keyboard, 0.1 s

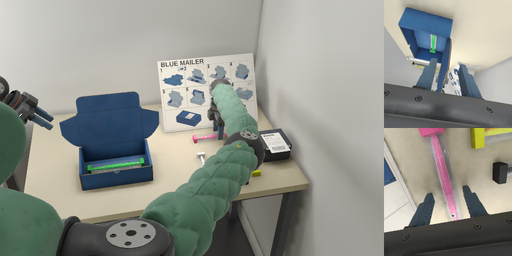R 126 1003 1336, 0 100 -1, 24 -1 -97, 52. L -487 825 1145, 65 74 16, -23 0 97, 40. Base. Camera 1880, 1 59 81, 100 -2 0

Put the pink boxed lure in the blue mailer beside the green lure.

R> f1
